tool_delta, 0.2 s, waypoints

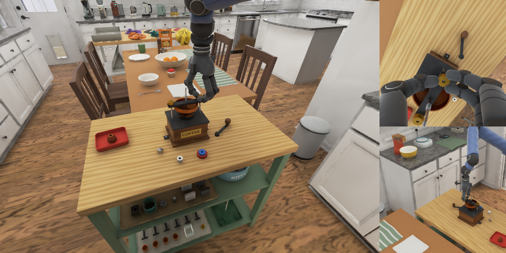R 41 354 640, 0 100 0, 72 0 -70, 11, tips 0 -19 158, 15 15 159, -15 14 159. Base. Head -3 38. Camera 525, 0 62 79, 100 0 0

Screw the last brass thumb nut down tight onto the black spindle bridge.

R501501500499500551489t500514493i500489494m500490495 B500500500 E501500
